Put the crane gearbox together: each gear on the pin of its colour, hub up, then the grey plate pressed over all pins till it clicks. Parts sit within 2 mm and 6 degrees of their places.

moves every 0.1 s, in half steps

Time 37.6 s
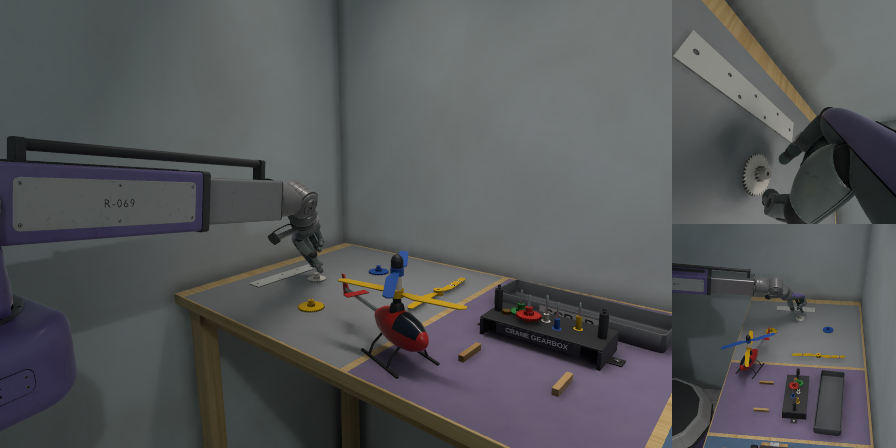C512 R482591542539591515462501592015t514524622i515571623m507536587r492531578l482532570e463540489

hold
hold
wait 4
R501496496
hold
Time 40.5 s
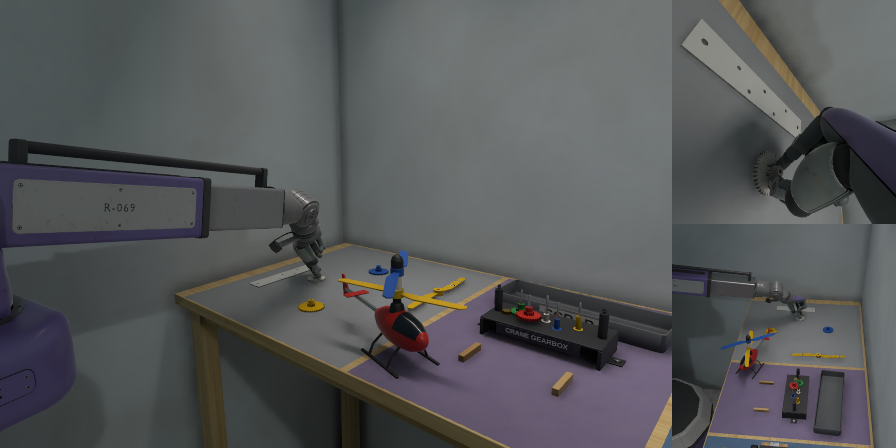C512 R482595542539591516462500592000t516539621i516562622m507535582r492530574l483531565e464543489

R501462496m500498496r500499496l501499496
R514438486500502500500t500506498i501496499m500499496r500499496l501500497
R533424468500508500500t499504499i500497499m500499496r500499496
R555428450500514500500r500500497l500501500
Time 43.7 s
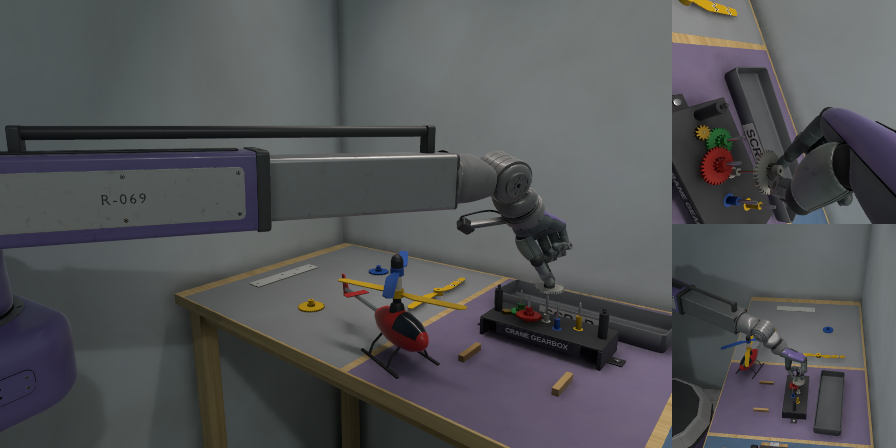C512 R588571452538591482545499589000t515540622i516563622m506534578r492530570l483531562e536523426

hold
hold
R496498500
hold
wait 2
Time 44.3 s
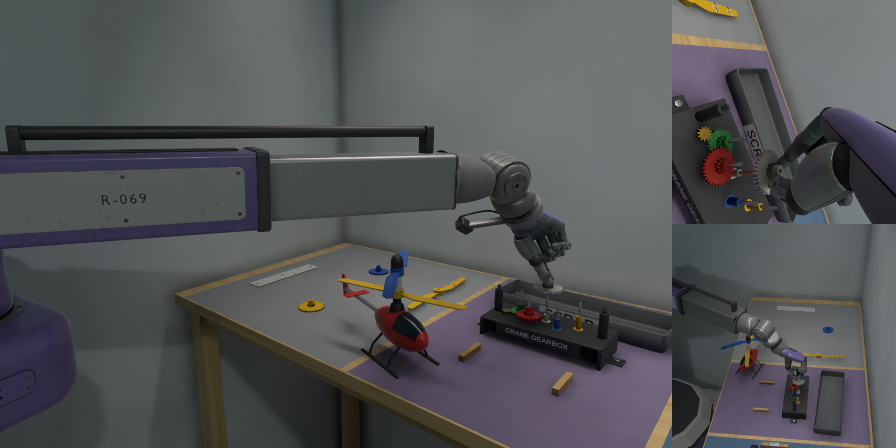C512 R587571452538591482545500589000t515540622i516563622m506534578r492530571l483531563e535523426

R501504498499496502500
R501510498499492504500
R501512498499494504500
R498508499
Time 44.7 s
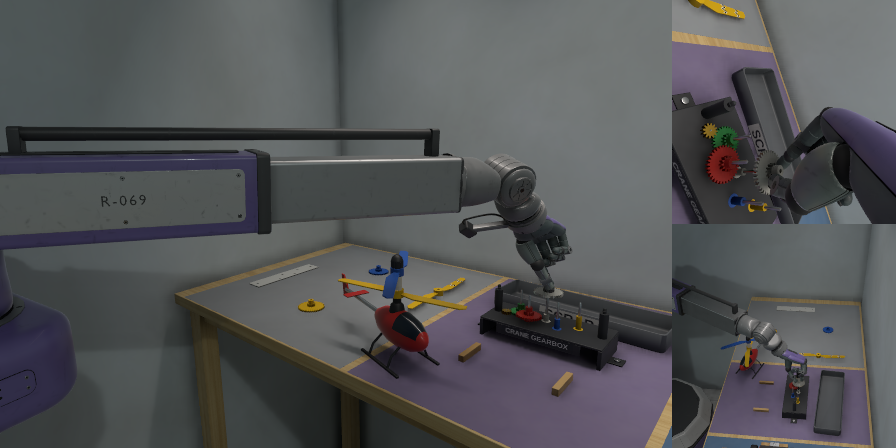C512 R588574452537591482542501591000t515540622i516563622m506534578r492530571l483531563e537524426

R498508499
R498508499
R498512499
R498516499
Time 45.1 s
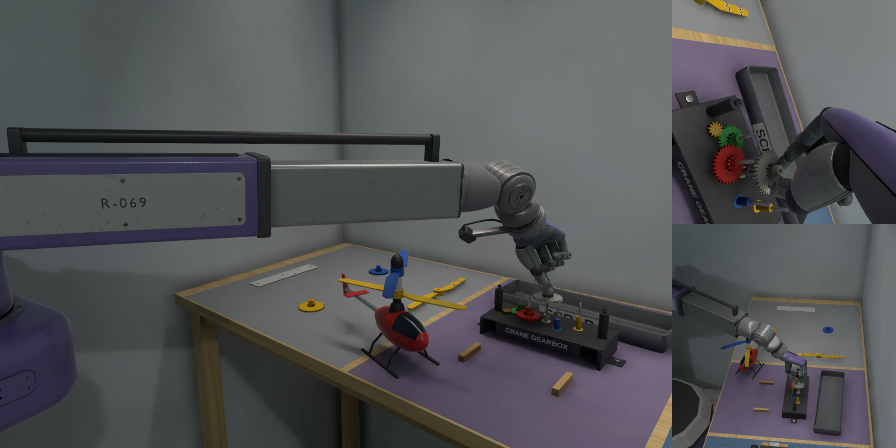C512 R587576452536591482542501591000t515540622i516563622m506534578r492530571l483531563e537526426

R498520499
R500520500
R498522499
R498520499
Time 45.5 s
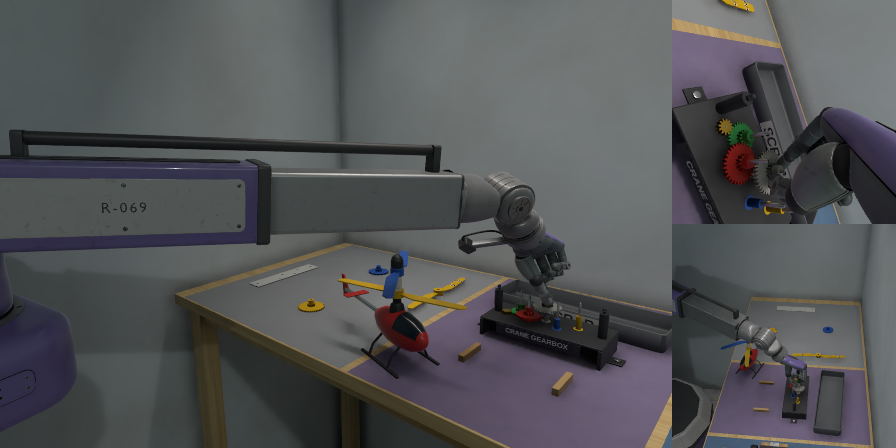C512 R587581452536591482542501591000t515540622i516563622m506534578r492530571l483531563e537530426

R498516499
R500510500
hold
hold
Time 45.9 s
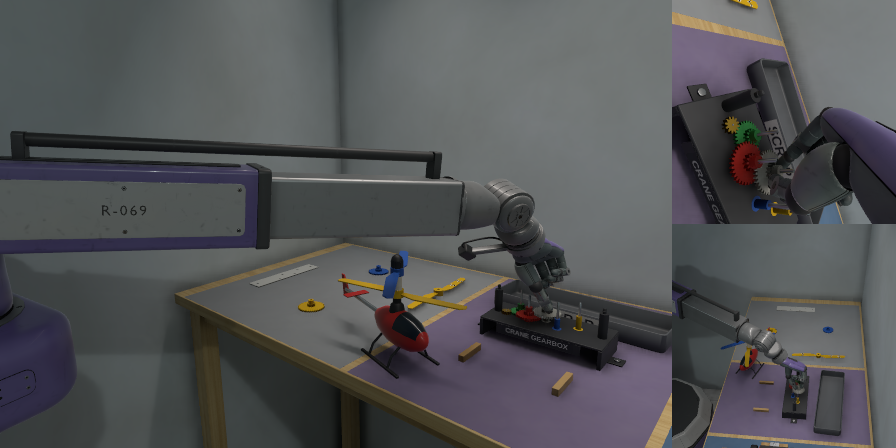C512 R588583452537591482542501591000t515540622i516563622m506534578r492530571l483531563e537533426

hold
R498500499t500502499i500498500
Rt501500500i500499500
Rt500499500i500501500
R498498499t500499500
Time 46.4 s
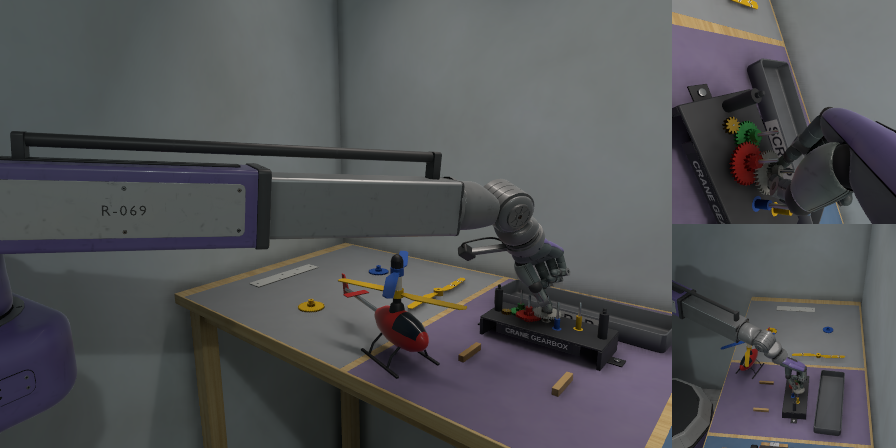C512 R587583452537591482542501591000t516539622i516564622m506534578r492530571l483531563e537533426

R498496499t500499500i500501500
R498494499t500499500i500502500
R500492500t500495500i500505500m500500501r500500501l500500501
R501488498t500490500i500509500m500501503r500501503l500500504
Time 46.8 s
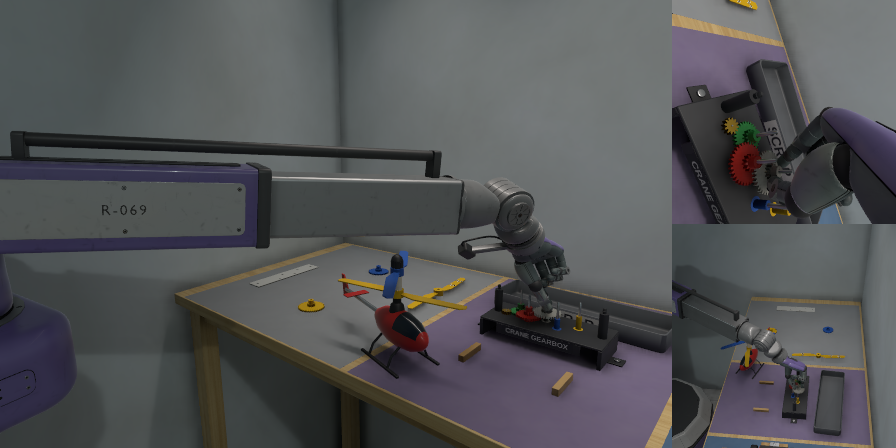C512 R588582452536591482542501591000t515536622i516567623m507534578r492530571l482531563e537532426

R499472497t500487500i500509500m500502504l500501506
R495454502m500502504r500501503l500501506
R483436522500496500500i499502500m500501503r500501503
R471434544500490500500m500501503
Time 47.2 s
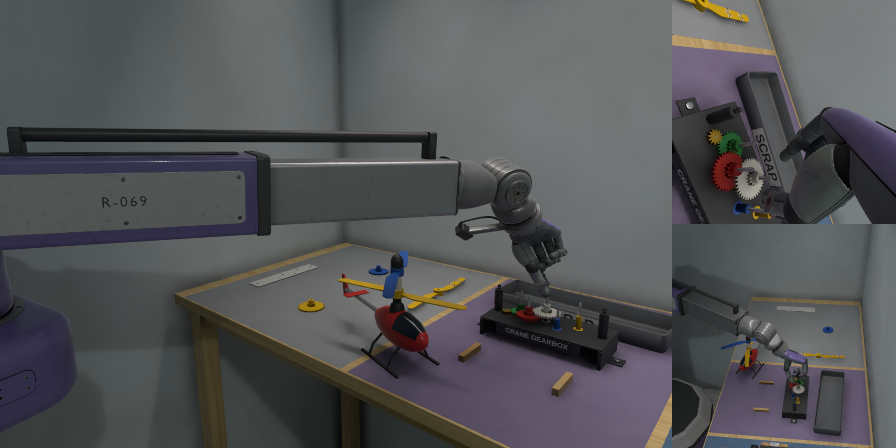C512 R586573455537591483540501592015t515525622i515574623m507536583r492532576l482532569e536526427

R455456569501484498500i500499500r500500502l500501502
R442486585501482498500i500498500m500501502
R436502596501480498500i500497500m500500502
R435506600500478500500
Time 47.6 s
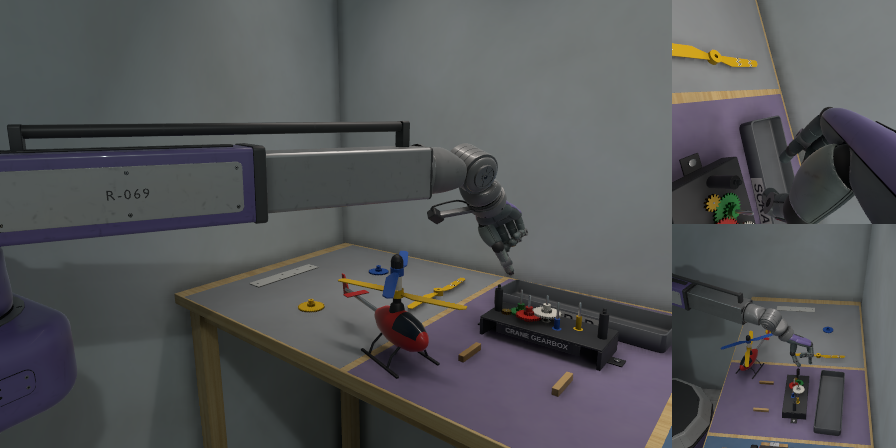C512 R574570473540591488528501596015t515524622i515572623m507536585r492532578l482532570e529522438

R436508598500478500500m500500502
R436508596501480498500
R436508596503480499500
R436508596503478499500
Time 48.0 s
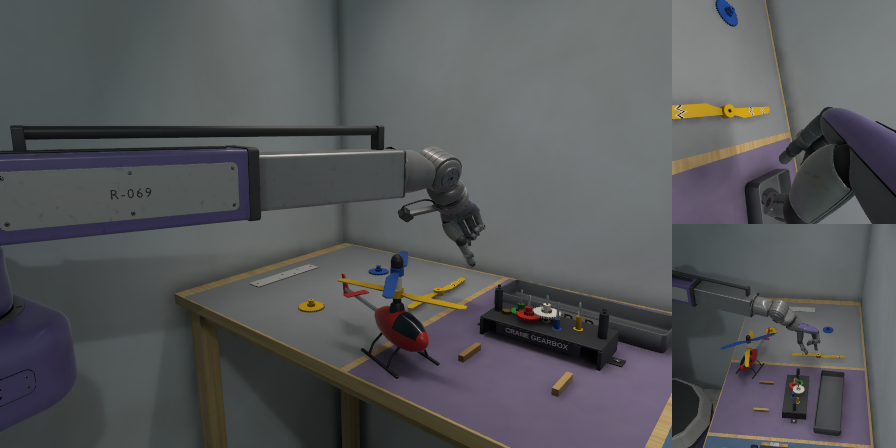C512 R562572493542591494514501599014t515524622i515571623m507536587r492532578l482532570e520523452

R436508596502478501500
R436506596500478500500
R436506598500478500500
R434506597501478498500
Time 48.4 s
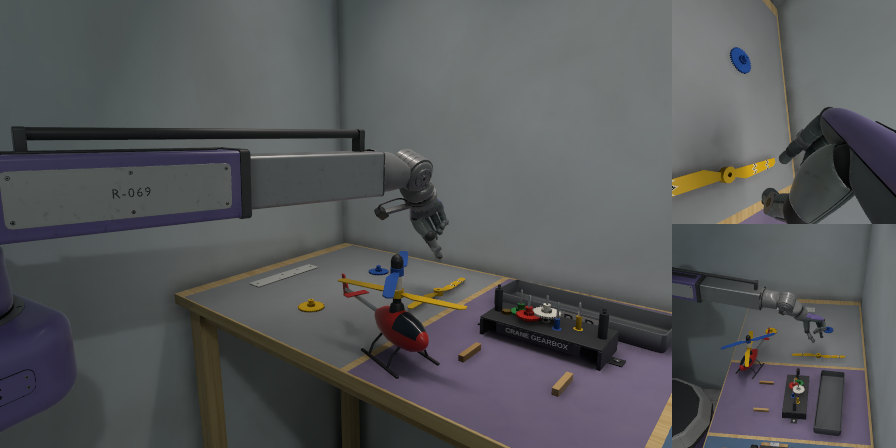C512 R549574513543590500498501600014t515524622i515571623m507536587r492532578l482532570e512525467

R437506594503480499500
R436506596503480499500
R438506596503480499500
R436508596501478498500
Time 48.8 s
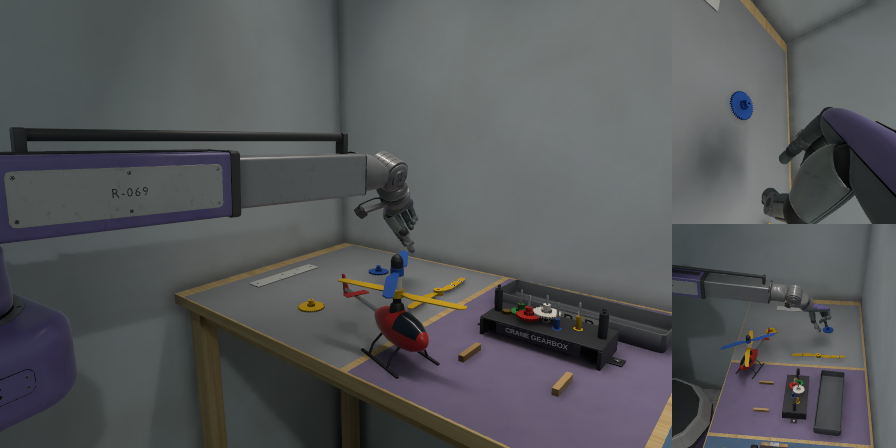C512 R536575533544590507484500599014t515524622i515571623m507536587r492532578l482532570e505527483

R436512596500478500500
R438520592502478501500
R447542578502482501500
R460560560503486499500
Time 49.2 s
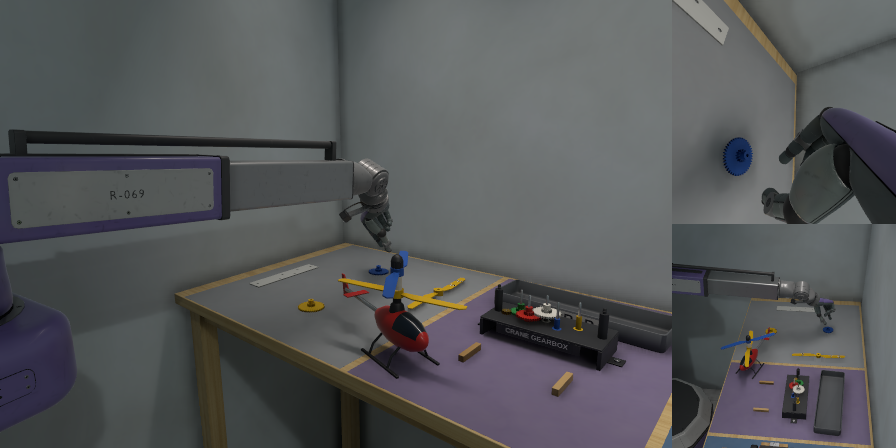C512 R524582550543590512471501596014t515524622i515571623m507536587r492532578l482532570e499531498

R476564536
R491550512
R498528499
R499510497
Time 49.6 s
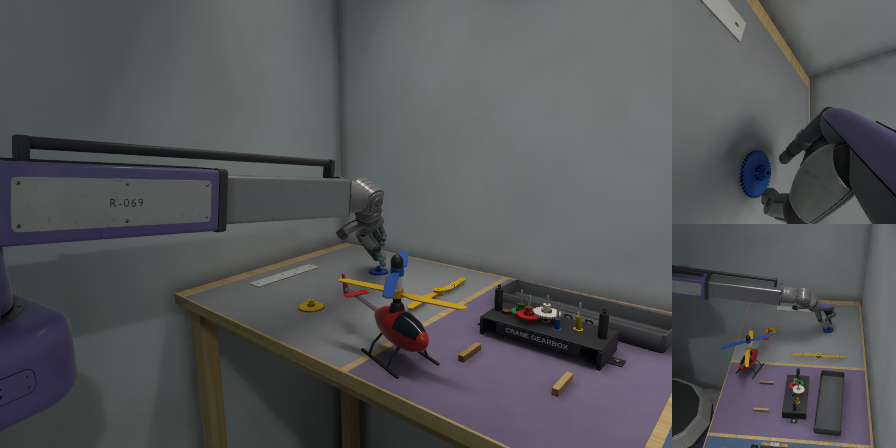C512 R522591554543589514469500595014t515524622i515571623m507536587r492532578l482532570e497541502

hold
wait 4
R501496496
hold
hold
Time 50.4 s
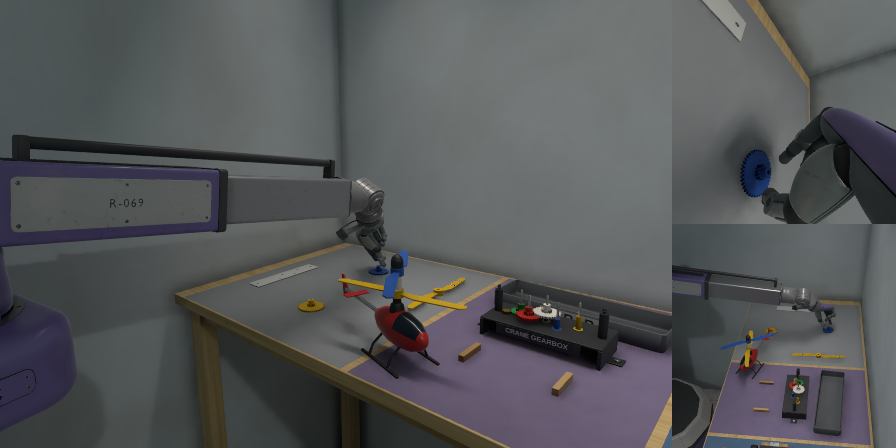C512 R522591553543589514469500595014t515524622i515571623m507536587r492532578l482532570e497541501

hold
R500508500t500501500i500501500
R498516499t500504500i500498500
R498518499
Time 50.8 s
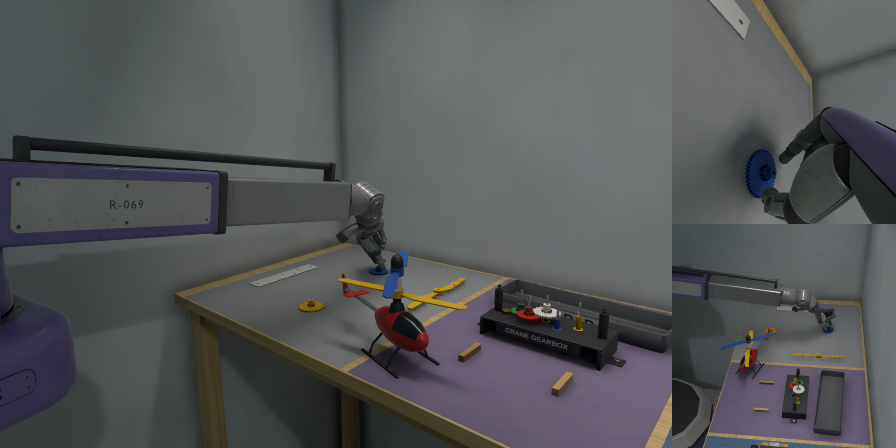C512 R522593553542589514469500595012t515526622i515571623m507536587r492532578l482532570e497543502

R499512497t500504500
R501508498t500504500i500498500
Rt500504500i500498500
Rt500504500i500498500
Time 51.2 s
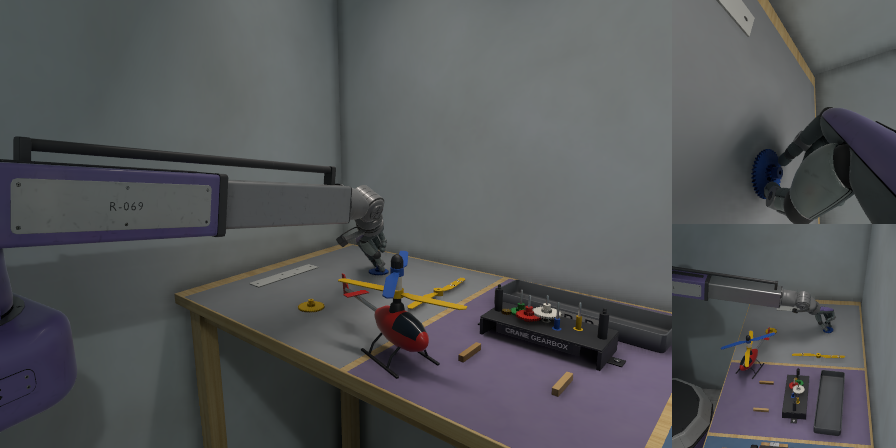C512 R522595553543589514469500595006t516531622i515568623m507536587r492532578l482532570e497544502

Rt499504500i500497500
Rt499504500
Rt499504500i500497500
Rt500503500i500496499
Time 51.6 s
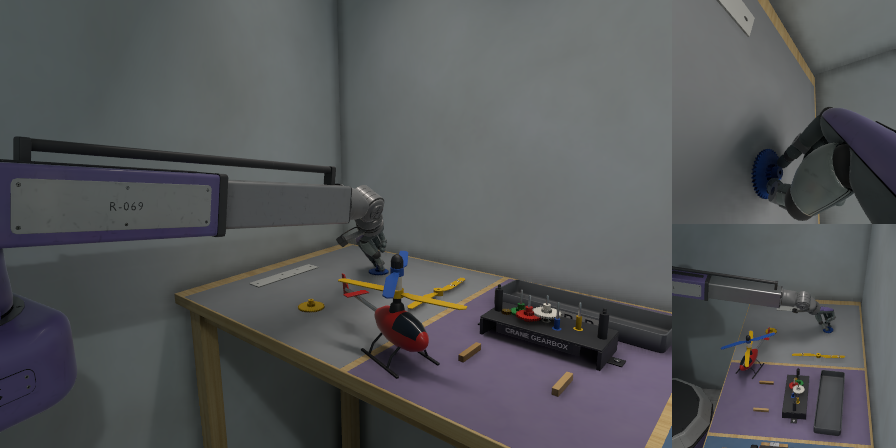C512 R522595553543589514469500595000t515536622i515565623m507536587r492532578l482532570e497544502

Rt500503500i500495499
Rt500503500i500497500
Rt500504500i500502500
Rt500501500i499505501
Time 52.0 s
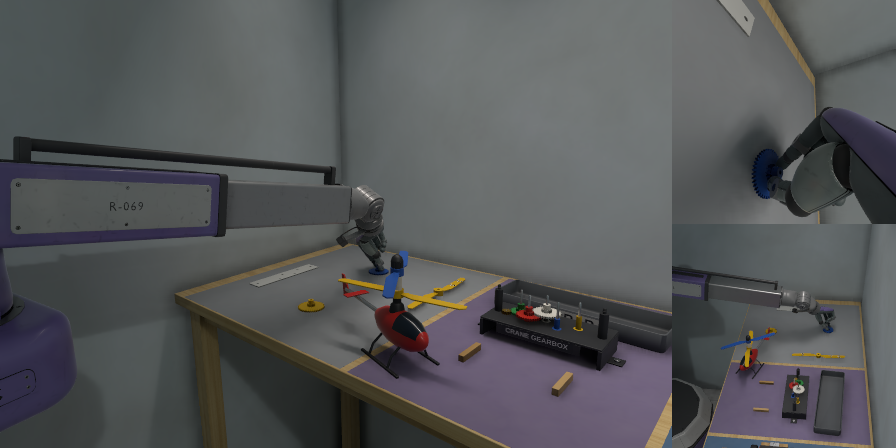C512 R522595553543589514469500595000t515538622i516563622m507536587r492532578l482532570e497544502

Rt501505498i500499500m500499498r500499498l501500499
Rt501509497i501493499m500498496r500499496l501499496
Rm500498496r500499496l502499496
Rt500501500i500498500m500500501r500500501l500500502
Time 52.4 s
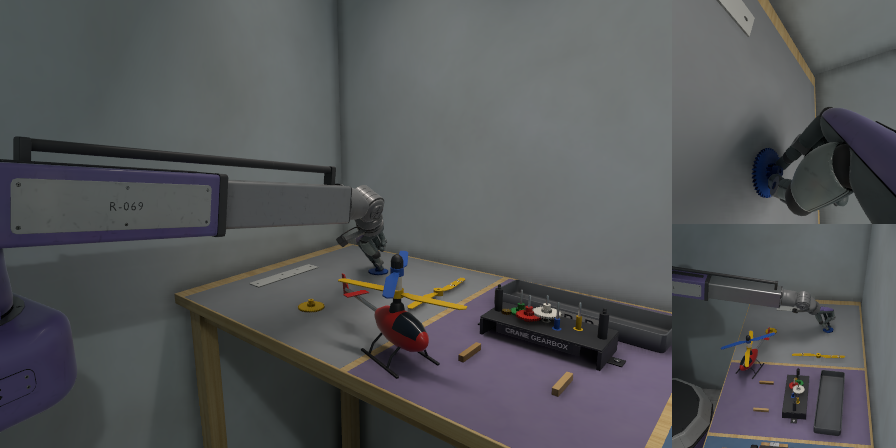C512 R522595553543589514469500595000t515540622i516562622m507536585r492531575l483531566e497545502

Rt501506498i501495499m500499499r499500500l500500501
Rt501507497m500498496r500499496l501500498
Rt501509497i501493499r500499496
Rm500498496r500499496l502500496
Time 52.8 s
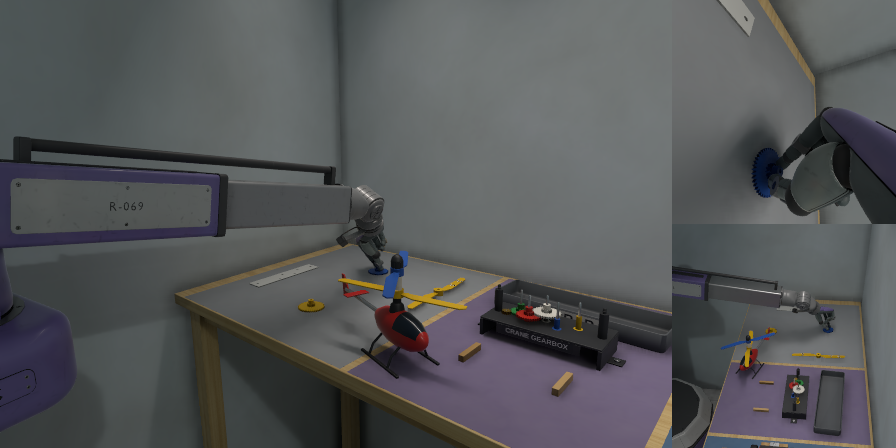C512 R522595553543589514469500595000t516540622i516562622m506535583r492530573l483531565e497544502

Rm500498496r500499496l501500496
Rm500499496r500499496
R501494498m500499496r500499496l501500497
R501474496m500499496r500499496l501500498
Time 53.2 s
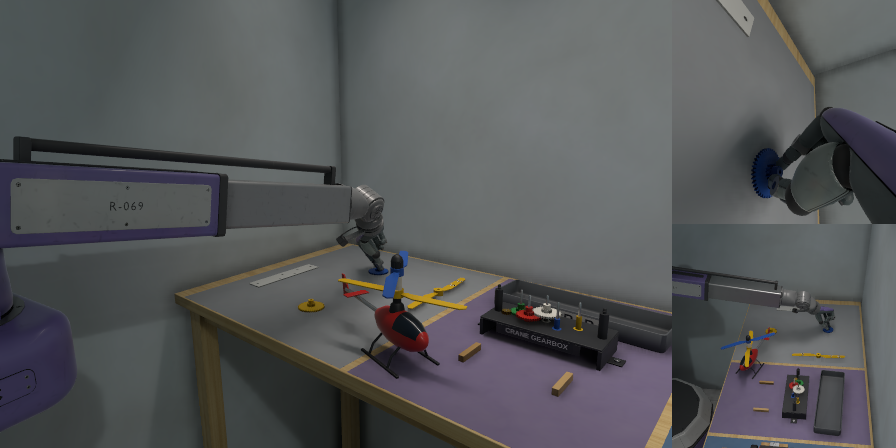C512 R522595553543589514469500595000t515540622i516561622m506534579r492529569l483531561e497544502

R504450489500504500500m500499496r500500496
R521440461500514500500t501508497m500499496
R539444431500526500500m501499496
R553458411500534500500
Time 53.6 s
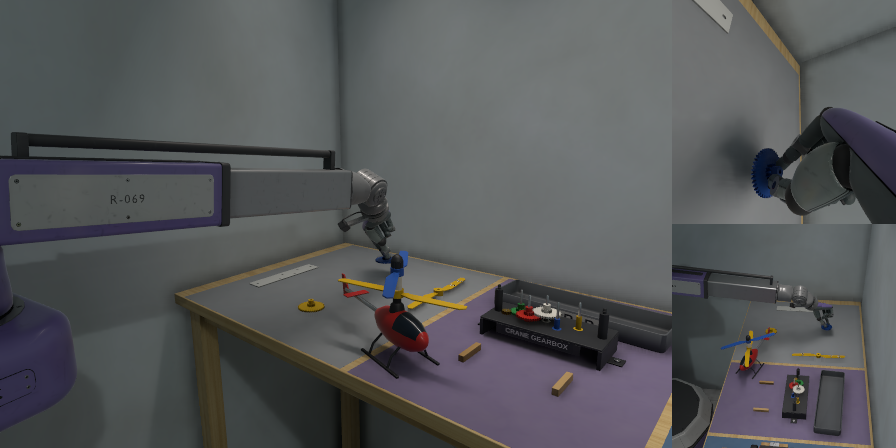C512 R528584544544589509481500598000t515540622i516561622m507533575r492529567l483531559e498536496

R557466404500538500500
R558474402500538500500
R561474401500540500500
R560476403498540499500
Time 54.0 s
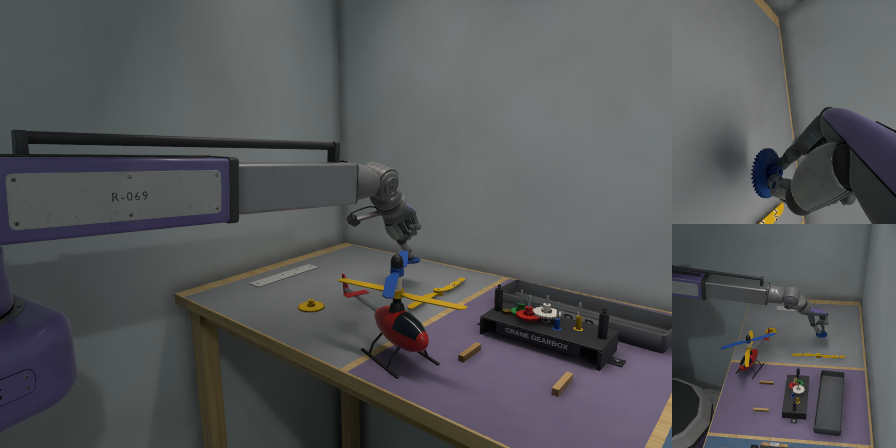C512 R540579525544590497507499600000t515540622i516561622m507533574r492529567l483531559e501531482

R561474401498540499500
R559474400498538499500
R559474400500540500500
R559474400500540500500
